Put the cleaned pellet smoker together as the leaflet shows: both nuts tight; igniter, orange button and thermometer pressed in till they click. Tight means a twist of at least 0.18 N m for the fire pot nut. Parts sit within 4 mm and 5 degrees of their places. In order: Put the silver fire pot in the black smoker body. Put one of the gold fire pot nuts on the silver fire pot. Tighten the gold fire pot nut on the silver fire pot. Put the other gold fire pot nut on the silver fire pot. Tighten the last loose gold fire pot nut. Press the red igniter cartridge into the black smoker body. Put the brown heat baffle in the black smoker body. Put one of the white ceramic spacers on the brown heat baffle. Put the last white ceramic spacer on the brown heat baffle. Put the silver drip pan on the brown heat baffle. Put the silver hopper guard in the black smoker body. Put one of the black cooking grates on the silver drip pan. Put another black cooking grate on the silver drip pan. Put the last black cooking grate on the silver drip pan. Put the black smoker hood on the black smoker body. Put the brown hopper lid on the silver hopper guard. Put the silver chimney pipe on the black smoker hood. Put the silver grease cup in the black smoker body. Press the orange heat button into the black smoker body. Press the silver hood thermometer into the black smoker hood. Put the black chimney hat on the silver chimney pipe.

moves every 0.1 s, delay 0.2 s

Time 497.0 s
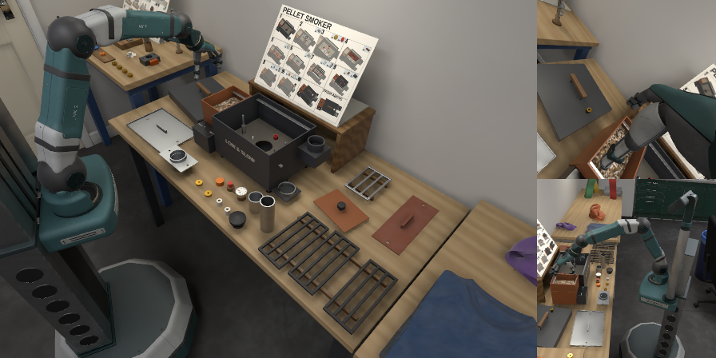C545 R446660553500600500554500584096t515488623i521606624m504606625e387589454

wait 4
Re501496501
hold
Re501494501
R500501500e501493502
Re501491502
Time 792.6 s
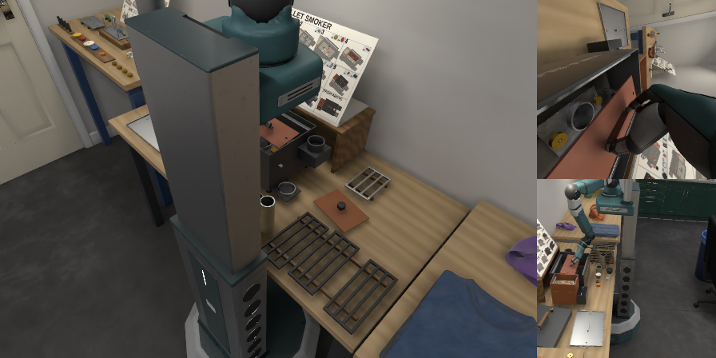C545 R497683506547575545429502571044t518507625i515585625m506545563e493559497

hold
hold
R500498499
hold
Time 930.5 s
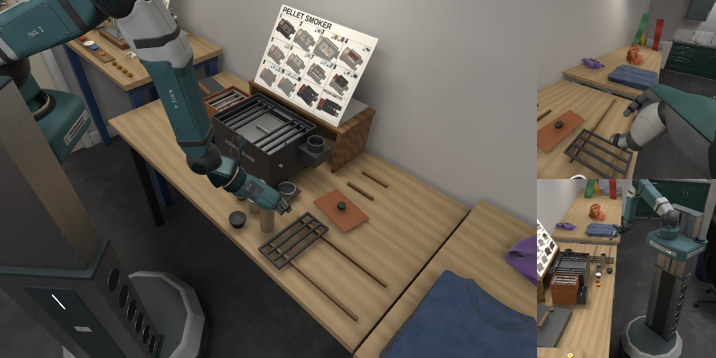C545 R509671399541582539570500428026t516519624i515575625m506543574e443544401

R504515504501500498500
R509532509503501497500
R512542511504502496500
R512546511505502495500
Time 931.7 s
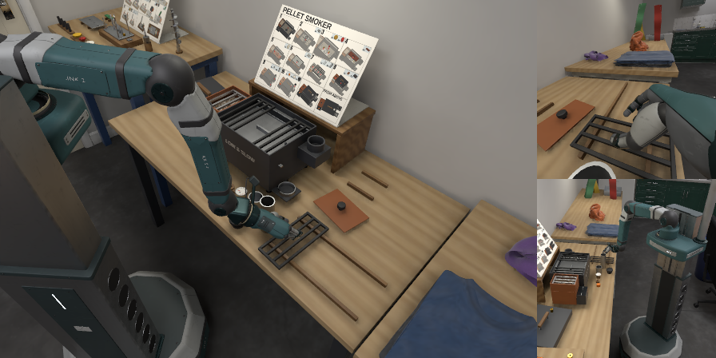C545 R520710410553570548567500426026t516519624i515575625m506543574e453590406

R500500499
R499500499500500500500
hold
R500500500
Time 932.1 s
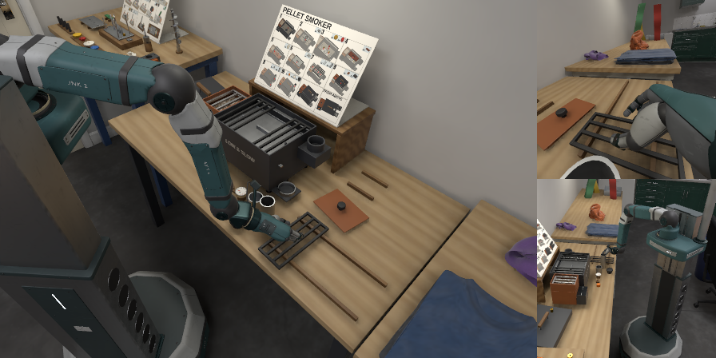C545 R521713410554569548567500425026t516519624i515575625m506543574e452593406

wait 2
R501512500
R502523501501500500500
R501523501
R500518500
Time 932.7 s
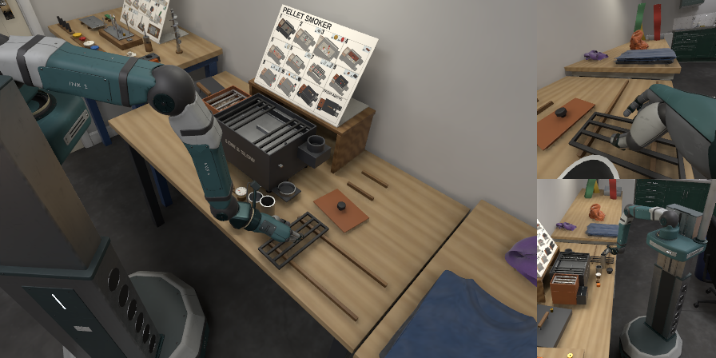C545 R521717410554569548567500425026t516519624i515575625m506543574e452599406

R500513499
R500510499500500499500
R500506499
hold
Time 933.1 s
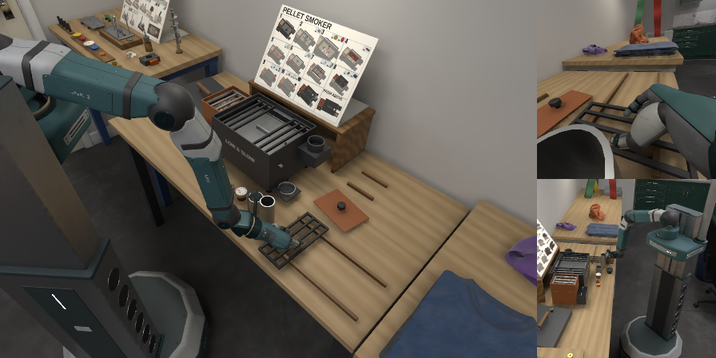C545 R522724411554568549567500425026t516519624i515575625m506543574e450605407

hold
Rt499505500i500496500
R499501500
Ri500496500
Rt499500500i500501500
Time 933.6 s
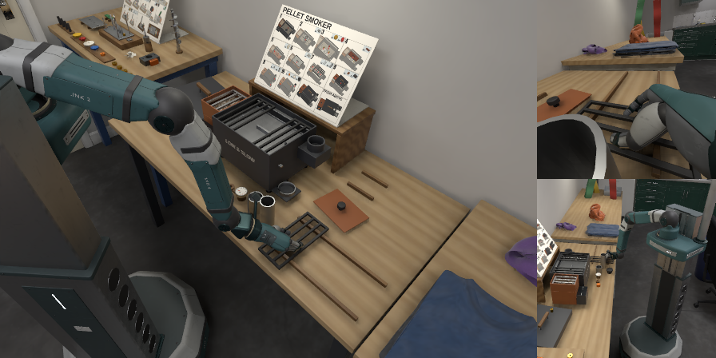C545 R522725410555568549566500425023t516521624i515574625m506543574e450607407

Rt500510498i501490498m500500499
Rt502520495i503479495m500500497
Rt503528491i504472491
R500500500m500500497
R500497500t503528491i503472491m500500497
R500483500m500500497
R500467500m500500497
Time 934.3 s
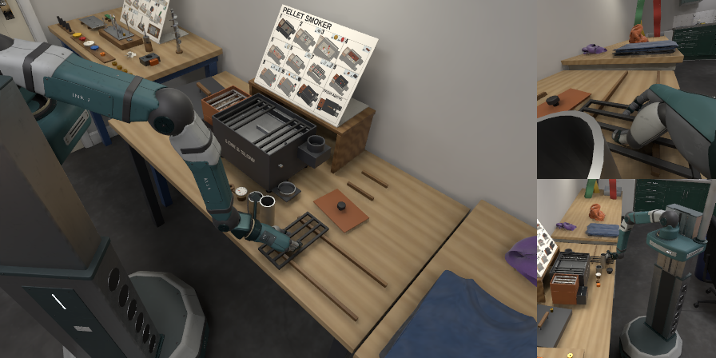C545 R521725410555568549566500425017t516526624i517571625m506543571e450607407

R500456499t504528490m500500497
R498451498501501500500
R494450498t505528490m500500497
R489452499500500500500
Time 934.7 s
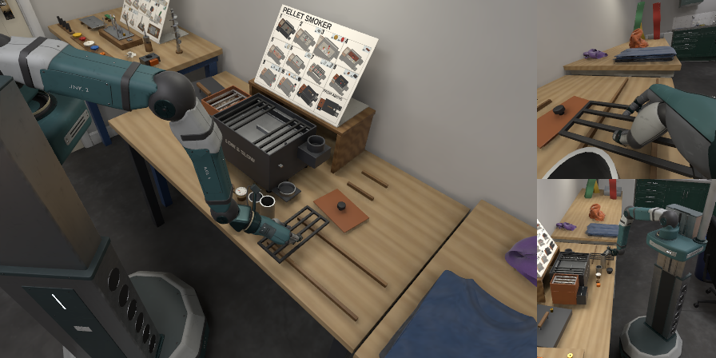C545 R521711410555568548566500425017t514525624i516571625m506543567e453589406

R481456502
R473461505m500501498
R466467507
R463472508500499500500
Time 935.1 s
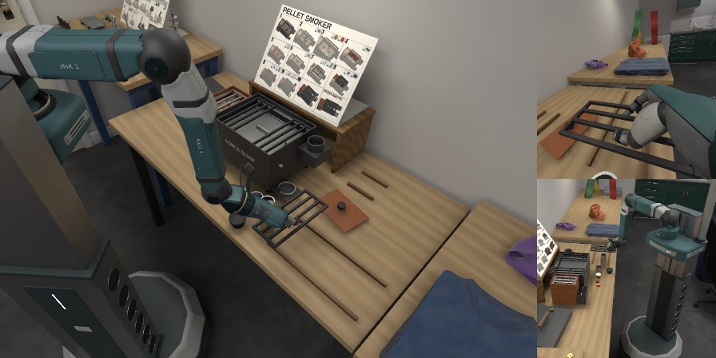C545 R514692410555568548566500425017t514526624i516571625m506543565e452569406

R461474509
R460474510500498499500
R462474510
R464476510501498500500
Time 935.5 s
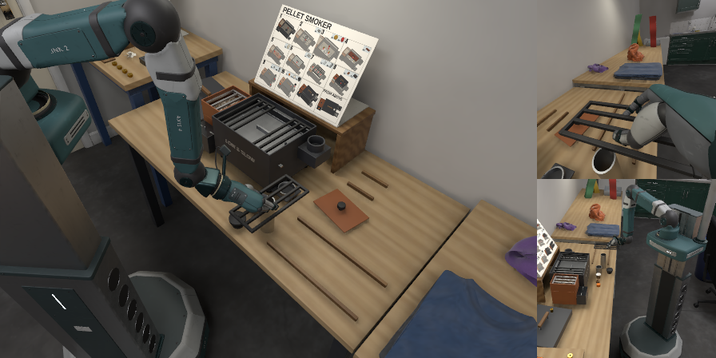C545 R498680412554568549567500425017t514526624i516571625m506544563e449557407

R471481509
R480486506
R489492504500499500500
hold
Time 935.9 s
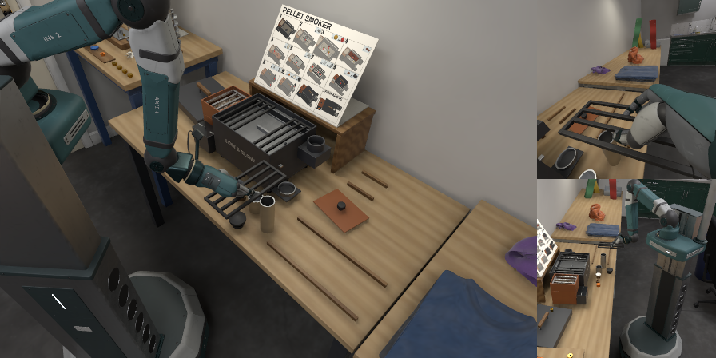C545 R484671416553568550568500427017t515526624i516571625m506544563e446550409

hold
hold
hold
Rt506527491m500501499
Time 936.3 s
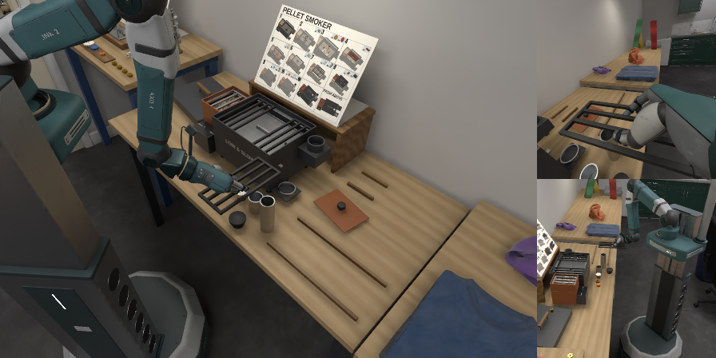C545 R482670417553568550568500427017t515526624i516571625m506544563e446549409

hold
hold
B502500500
B509500500
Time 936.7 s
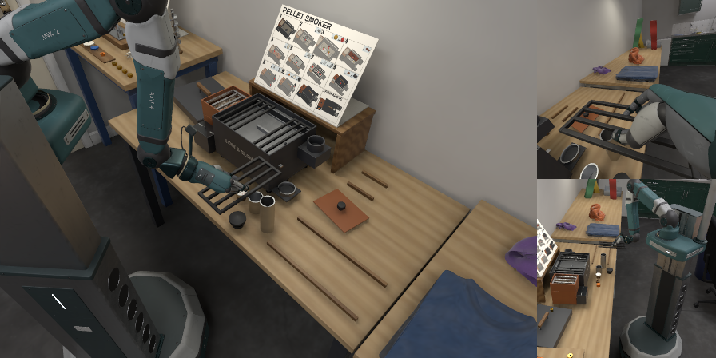C545 R482670417553568550569500427018t516526624i515571625m506545562e446549409

B520500500
B531500501
B540500501
B548500501
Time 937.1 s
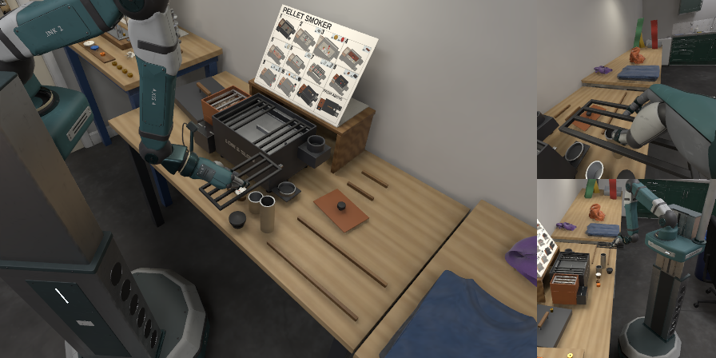C545 R483670425553568550569501427018t517526624i515571625m506545562e447549417

B555500500
B561500500
B565500501
B566500501
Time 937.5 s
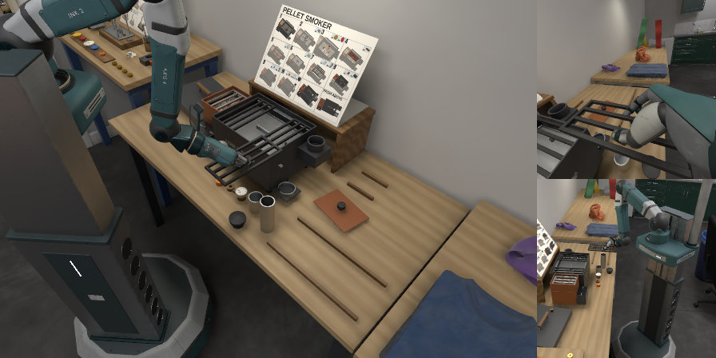C545 R484670448553568550569500427018t517526624i515571625m506545562e448549441

B566500501
B565500501
Rt503527491 B561500501
B556500501
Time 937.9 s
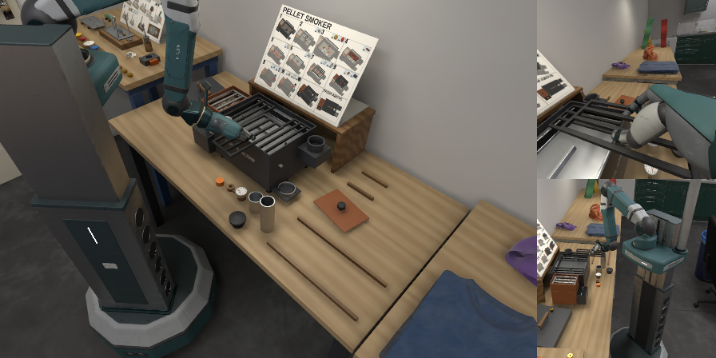C545 R486670478553568551569500428018t517526624i515571625m506545562e450549470

B550500501
B542500500
B532500500
B522500500
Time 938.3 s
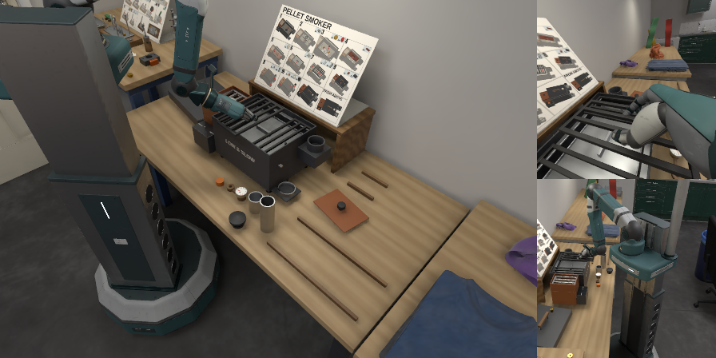C545 R487670498553568551569500428018t516526624i515571625m506545562e451549488

B512500500
hold
hold
hold
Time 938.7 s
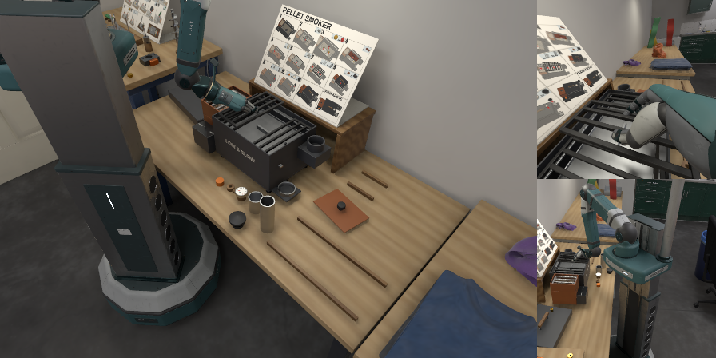C545 R488670507553568551569500428018t516526624i515571625m506545562e452549499

hold
hold
R508505499499499499500
R516511498498499499500
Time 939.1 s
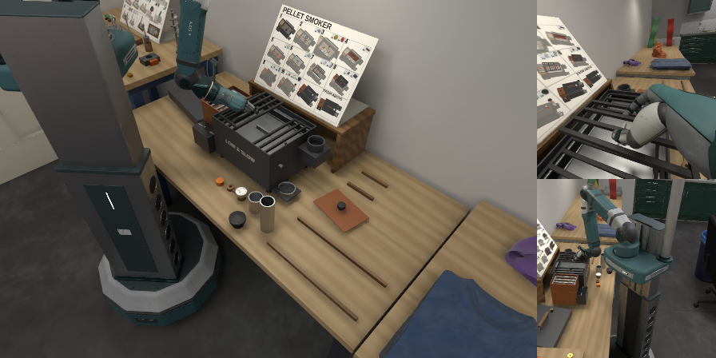C545 R488670506553568551569500428018t516526624i515571625m506545562e452549498

R518513499498499499500
R515513499
R511511499
R507509499
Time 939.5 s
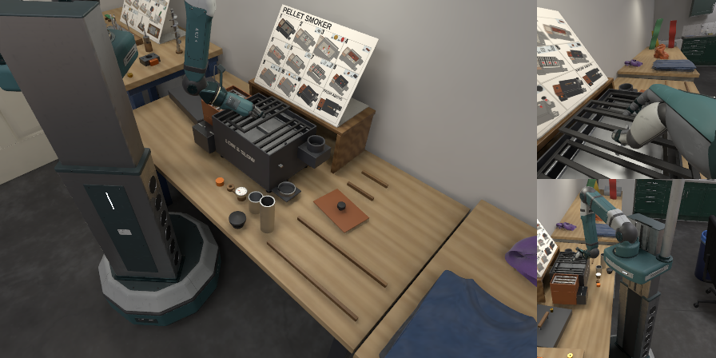C545 R495676506553569550570498429018t516526624i515571625m506545562e454555498

R504505499
hold
hold
hold
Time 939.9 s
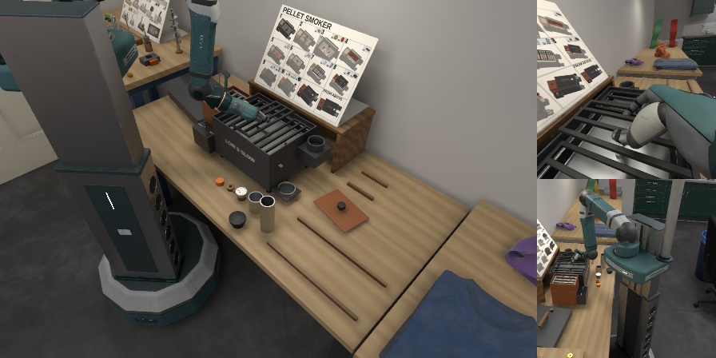C545 R497679506553569550570498429018t516526624i515571625m506545562e455558498

hold
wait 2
R499500500t502527491
R500502500499499500500
R501504500
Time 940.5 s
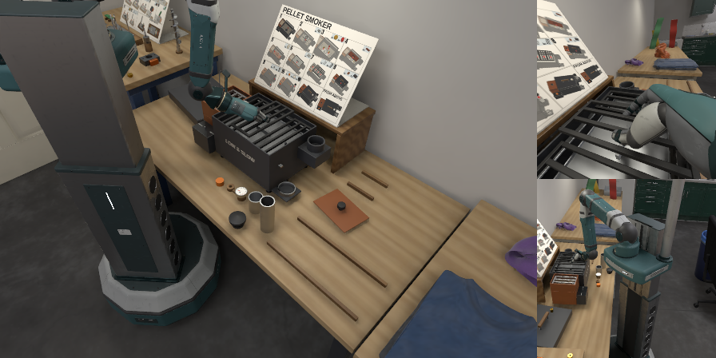C545 R497679505553569550570498429018t516526624i515571625m506545562e455558498

R500505501
R499504500
R499504500
R500504500
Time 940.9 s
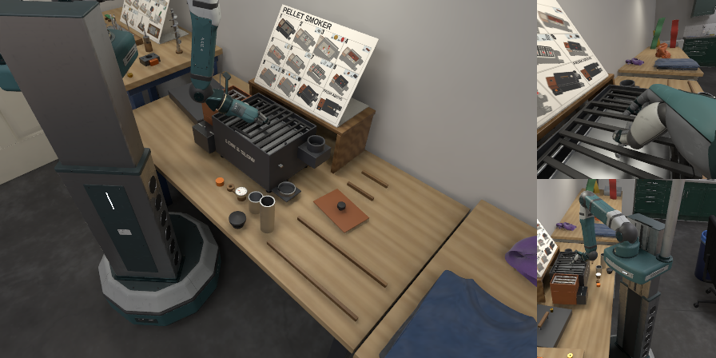C545 R497682506552569549571497429018t514526624i515571625m506545562e455560498

R500504500
R499504500
R499505500t505527491
R499505499
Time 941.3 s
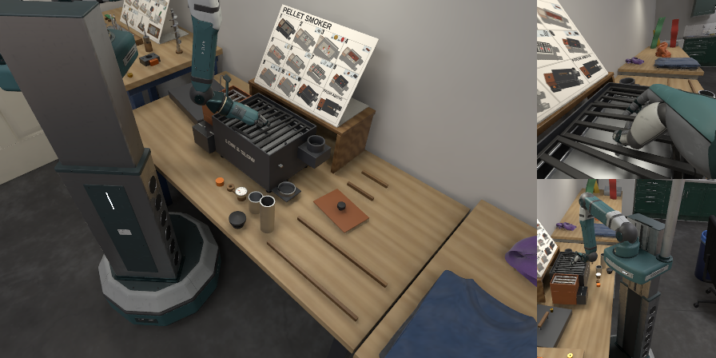C545 R497684506552569549571497429018t515526624i515571625m506545562e456563498

R500498500
R501495500
hold
hold
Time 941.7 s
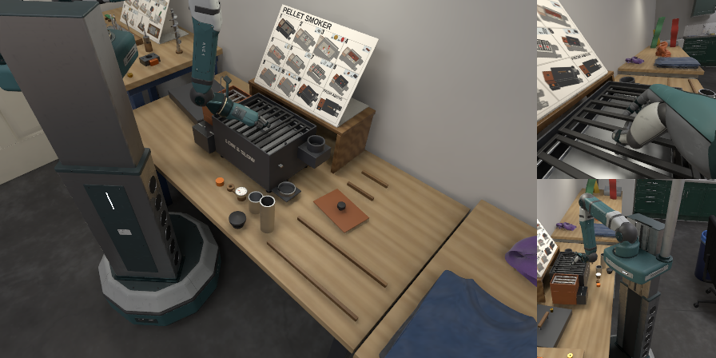C545 R498684506552569549571497429018t516526624i515571625m506545562e456563498

hold
hold
R499498500
R499499500
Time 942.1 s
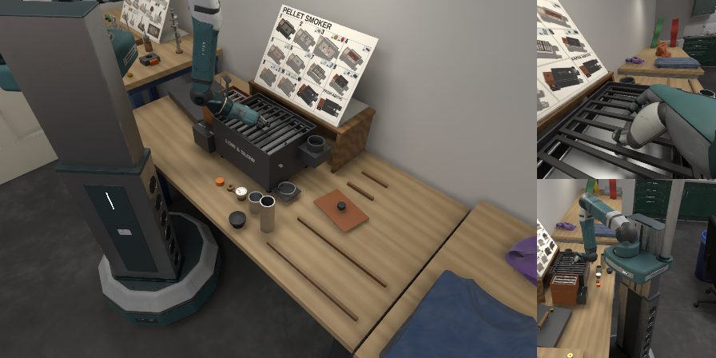C545 R498684506552569549571497429018t516526624i515571625m506545562e456563498

R499500500501500501500
R499502500
R499503500501500500500
R499504500
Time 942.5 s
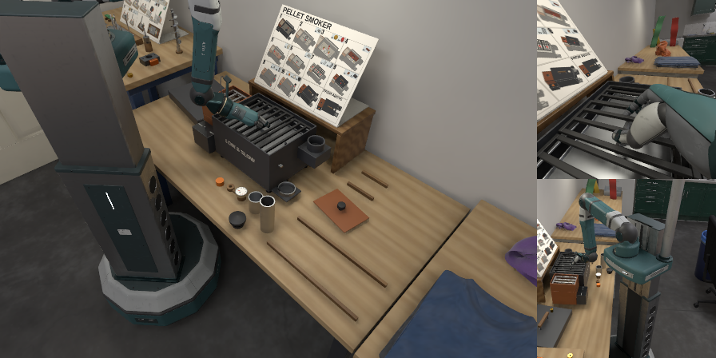C545 R497685506552570550570498429018t516526624i515571625m506545562e456563498

R499504500
R500502500500500500500
R500500500
hold
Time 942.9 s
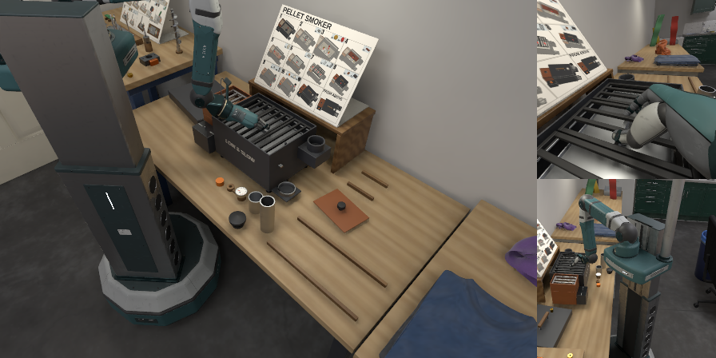C545 R497687506552569550570498429018t516526624i515571625m506545562e457565498

hold
R500500500t502517496i502483496
Rt500503500i500497500
Rt500498500i500502500
Rt500497500i500504500
Rt500496500i500504500
hold
Rt500496500i500499500m500499502
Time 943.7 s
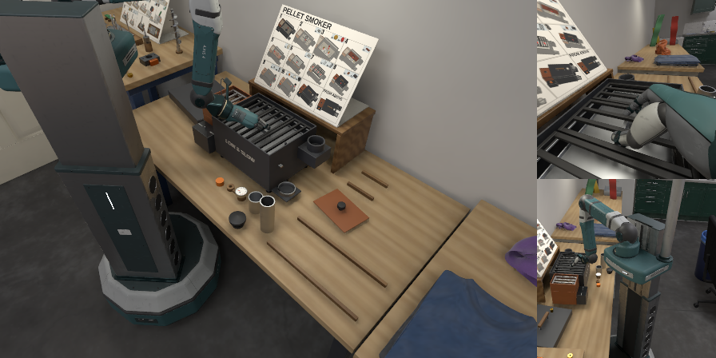C545 R497687506552569550570498429022t516523625i515574625m506545562e457565498

Rm500499503
Rt500496500m500499503
Rt500496500
R499497500t500495500
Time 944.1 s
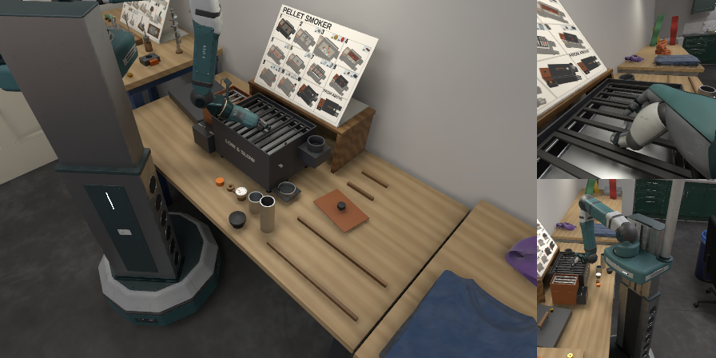C545 R497687506552569550570498429024t516520624i515574626m506544565e457565498

R499488500
R500477500
R500469500t499500500m500500503
R500467500t500502500m500499505
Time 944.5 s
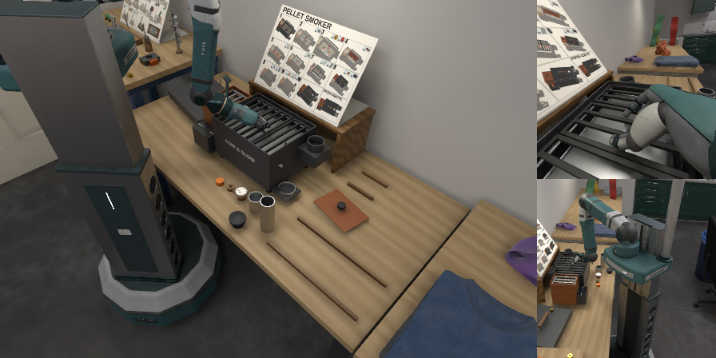C545 R497682506552569550570498429028t516516624i515574626m506544565e455560498

R500472500m500500506
R500480501t500502500i500501500m500500505
R500490501m500500504
hold
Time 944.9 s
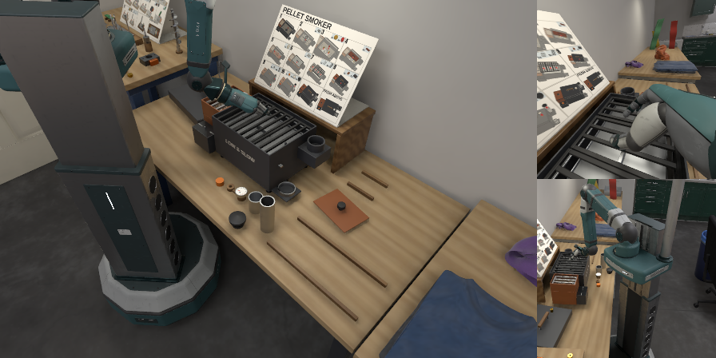C545 R497670506552569550570498429027t516518624i515574626m506544571e452550498

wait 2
Rt500498501i500503501m500500503
Rt499490501i501512501m499503518
Rt499479500i503523500m498516538
Rt500474498i505524498m498548546
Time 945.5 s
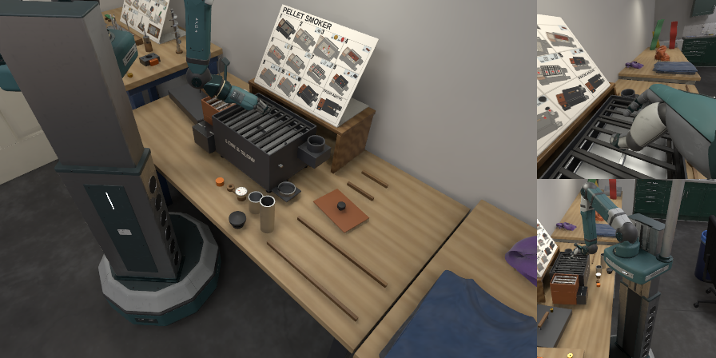C545 R497669506552569550570498429027t515518625i515576626m506543574e451547498

Rt500478497i505516498m499559533
Ri503510498
Rm500523501
Rm500508500
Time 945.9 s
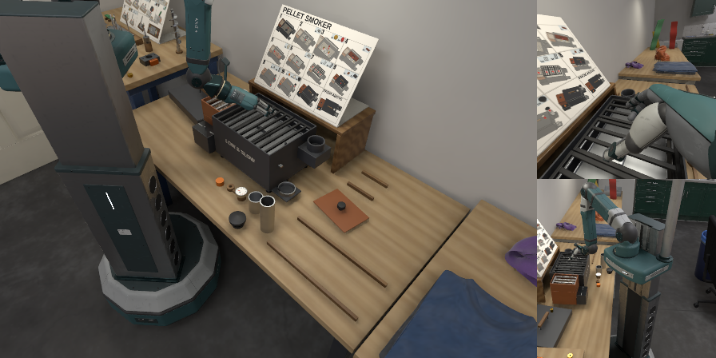C545 R497669506552569550570498429092t515491624i520602625m504592626e451547498

Rm500503500
hold
hold
hold
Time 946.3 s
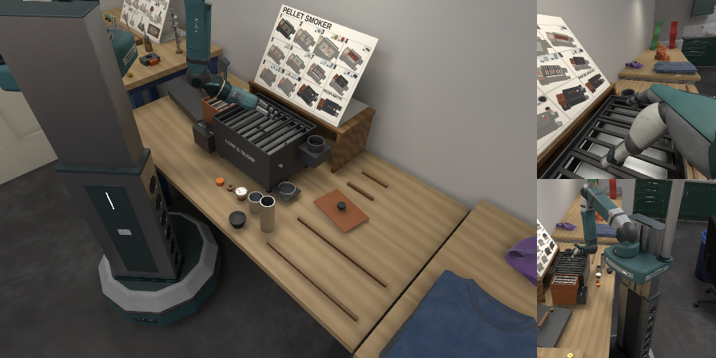C545 R497669506552569550570498429096t515488623i521606624m504606626e451547498

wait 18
R493493510498496503500t500514502i500492502m500492500
R486487521496492507500t500518502i500488502m500488500
R480490529495490510500i500487501
R477496534495488511500t500512500i500490500m500489500
R477499536494486511500t500511500i500491500m500489500
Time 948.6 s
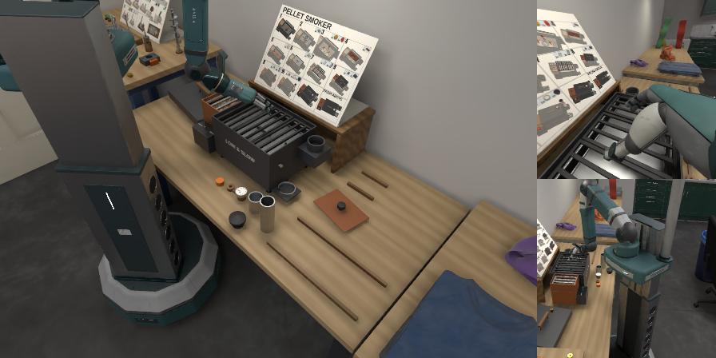C545 R493666512543574551575501434081t515501625i521596626m504597626e448542501

R477499536493485511500t500512500i500490500m500488500
R476499537493485510500t500505500i500491500m500488500
R475500537494485510500t500503500i500491500m500495500
R476501537494484509500t500502500i500496500m500494500
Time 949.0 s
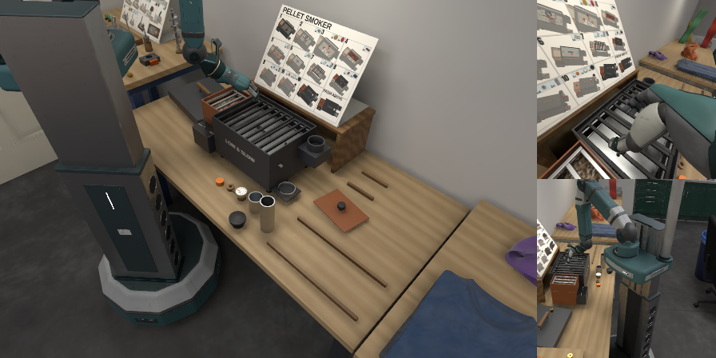C545 R480666529517585549588510453053t515515625i521583626m504582626e441532513

R477501537494484509500i500496500
R477500537494484509500t501506499i500495499m500496499
R476501538494483508500t500501500i500498500m500499500
R476501538494483507500
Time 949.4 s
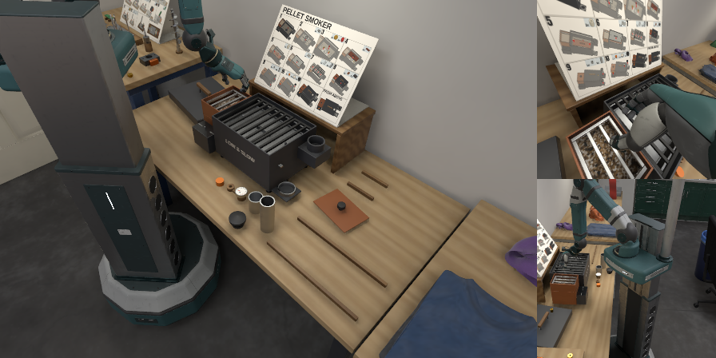C545 R471666542497590543594518471046t515516625i521578626m504577626e436528520

R476501537494484507500i500501500
R476502537494484507500
R477503537494483506500
R477504537494483506500
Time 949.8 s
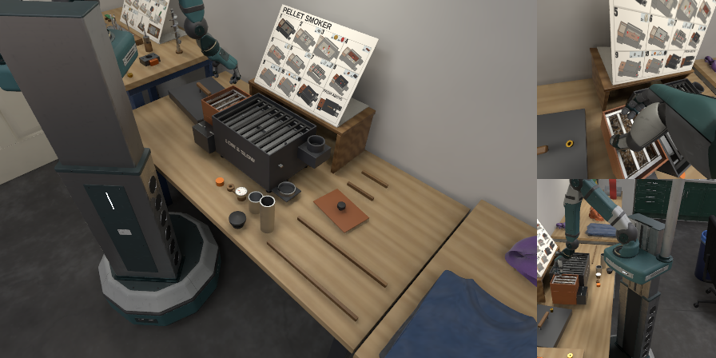C545 R459667559475592530596527496044t515517625i521576626m504577626e428526532

R477505536493483506500
R477506536493484506500
R476507536493484506500
R477508535493484506500
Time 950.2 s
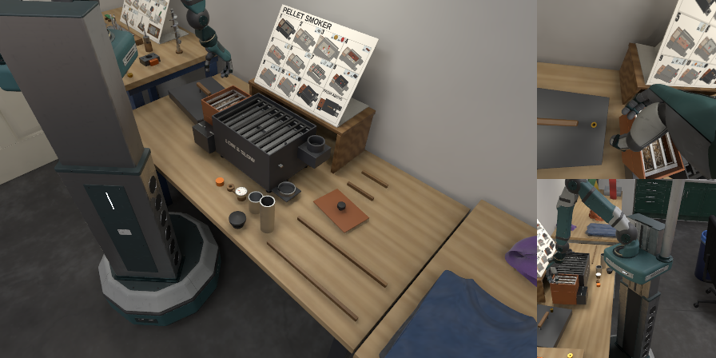C545 R449670573461591512591537517045t515517625i521576625m504577626e423527542

R477509534492484506500
R478510534492484506500
R478512534492484505500
R478515534492484505500
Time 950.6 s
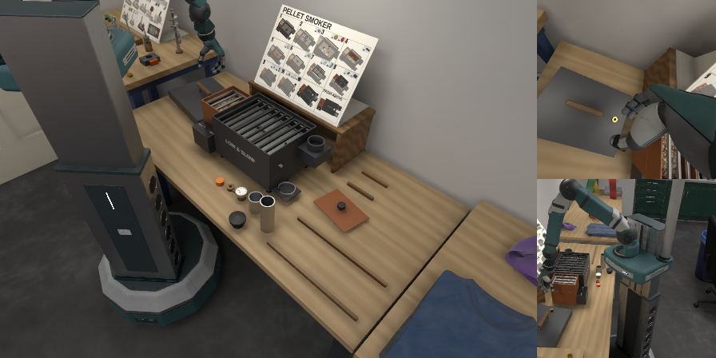C545 R439674587452587490581548533045t515517625i521576625m504577626e419533553

R478519533492485505500
R482529527494487504500
R487537520496491503500
R493535511498495501500
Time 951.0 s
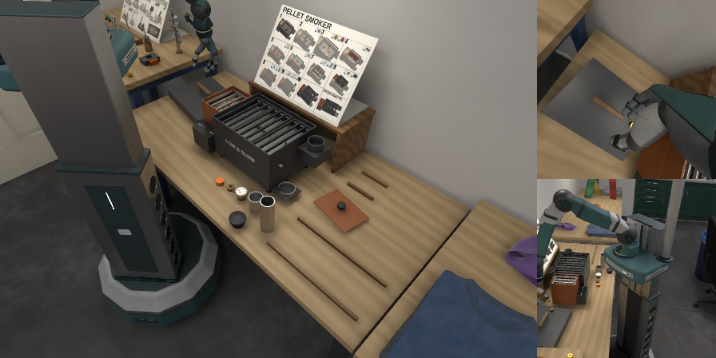C545 R431680599450582471569557544045t515517625i521576625m504577626e416541562

R498526503
R500513499
R500504499
hold
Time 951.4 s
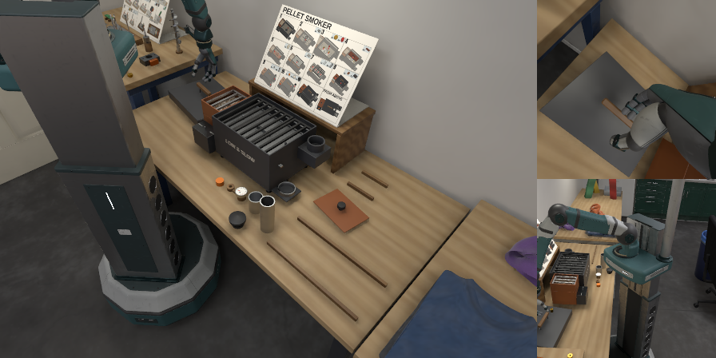C545 R428694603451580465565560546045t515517625i521576625m504577626e416555570

hold
hold
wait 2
R505510502499501500500
R509520504
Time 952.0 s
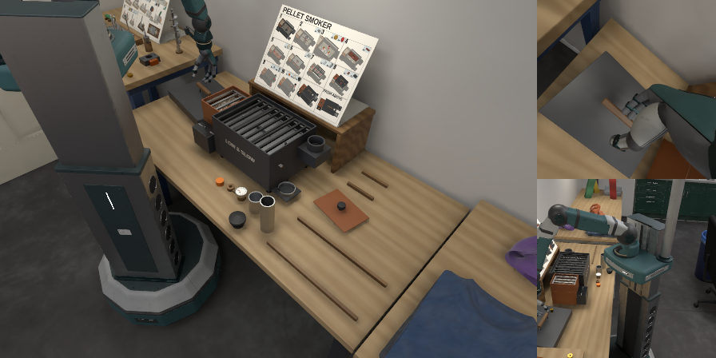C545 R428694603451580465565560546045t515517625i521576625m504577626e416556570

R508524504500501500500
R504523503500501500500
R500520500
R497517497
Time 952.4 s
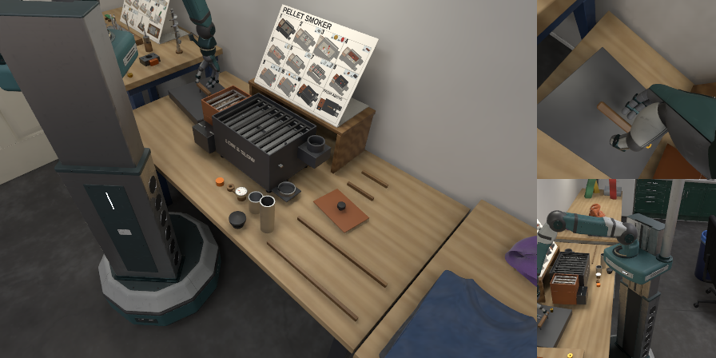C545 R431702604450579465566561545045t515517625i521576625m504577626e418563571

R494512496
R493508495500499500500
R495504496
hold
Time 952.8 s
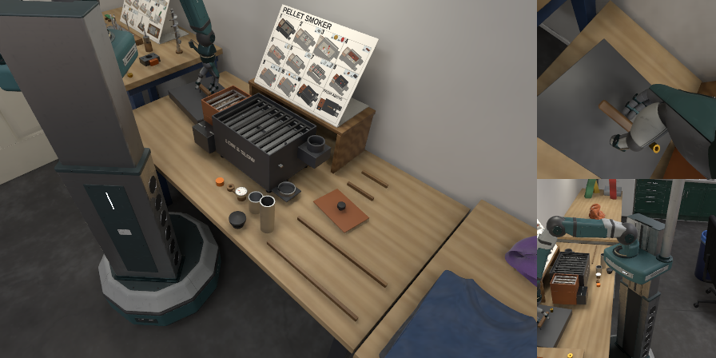C545 R429709603450579465565561545045t515517625i521576625m504577626e418570573

hold
Rt500506500i500495500m500494500
hold
Ri500495500m500494500
Rt500505500i500495500m500494500
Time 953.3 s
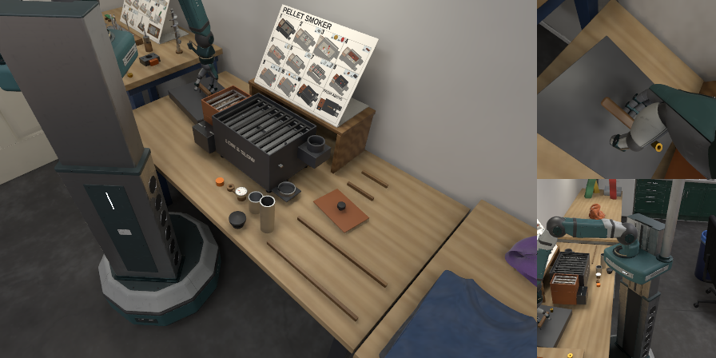C545 R429709602450579465565561545040t515519625i521574626m504574626e418570573

Rt500505500i500495500m500494500
Rt500505500i500495500m500494500
Rt500505500i500494500m500494500
Rt500505500i500494500m500494500
